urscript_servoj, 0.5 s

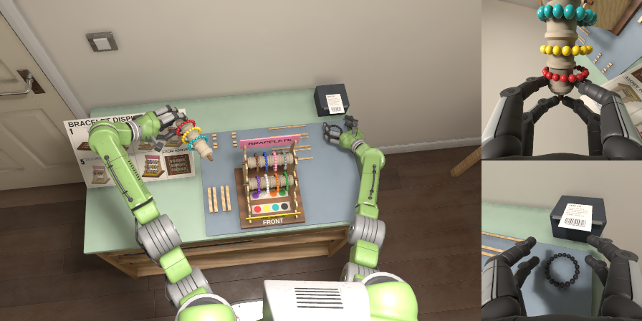R joints 23 27 36 18 71 -48 32, 794 -354 63, 86 23 -46, 26 -97 -1, 79, tips 18 -47 147, 18 48 147, -18 47 147, -18 -47 147. L joints 25 43 57 19 105 -125 -19, 697 247 379, 43 -75 -51, -25 44 -86, 29, tips 19 21 147, 18 -24 146, -18 -10 144, -18 8 144. Torso joints 667. Base. Camera 41 135 1474, 41 -6 -91, -12 -99 1
servoj([0.4097, 0.4729, 0.6333, 0.3169, 1.2333, -0.8306, 0.5618]) # right
rq_move(95) # right
set_thumb([0.018, -0.047, 0.147]) # right
set_index([0.018, 0.048, 0.147]) # right
set_middle([-0.018, 0.047, 0.147]) # right
set_ring([-0.018, -0.047, 0.147]) # right
servoj([0.4391, 0.7441, 1.0020, 0.3245, 1.8273, -2.1782, -0.3347]) # left
rq_move(196) # left
set_thumb([0.019, 0.021, 0.147]) # left
set_index([0.018, -0.024, 0.146]) # left
set_middle([-0.018, -0.010, 0.144]) # left
set_ring([-0.018, 0.008, 0.144]) # left
set_torso([0.667])
set_base([0.000, 0.000, 0.0000])

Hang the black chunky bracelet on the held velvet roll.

servoj([0.4074, 0.5340, 0.4929, 0.3251, 1.2958, -0.7854, 0.4517]) # right
rq_move(117) # right
set_thumb([0.018, -0.042, 0.147]) # right
set_index([0.018, 0.041, 0.147]) # right
set_middle([-0.018, 0.041, 0.147]) # right
set_ring([-0.018, -0.041, 0.147]) # right
servoj([0.4393, 0.7453, 1.0023, 0.3226, 1.8292, -2.1797, -0.3318]) # left
rq_move(227) # left
set_thumb([0.019, -0.004, 0.136]) # left
set_index([0.017, 0.007, 0.133]) # left
set_middle([-0.019, 0.004, 0.137]) # left
set_ring([-0.019, -0.005, 0.137]) # left
set_base([0.000, 0.000, 0.0002])
